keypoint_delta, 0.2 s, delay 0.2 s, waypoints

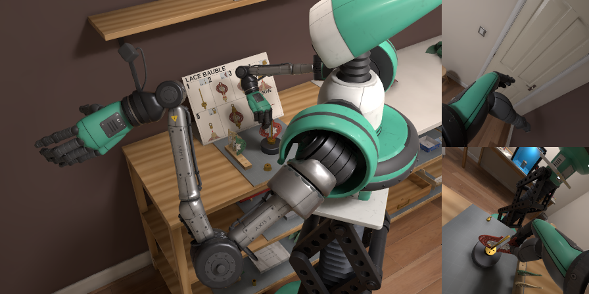R 115 938 1371, 5 99 -9, 46 -10 -88, 0, tips 14 41 124, 23 52 125, 5 53 125, -10 43 56, -22 42 50. L -328 434 664, -83 31 46, 45 -10 89, 96, tips 15 12 123, 21 -106 124, 4 -106 125, -13 -107 122, -28 -104 102. Base. Camera 1875, -4 60 80, 100 6 0

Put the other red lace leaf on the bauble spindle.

R503504509507500496507499496t502518493i498489495m501492496r500500500l500500500 L500499500500501500501503500
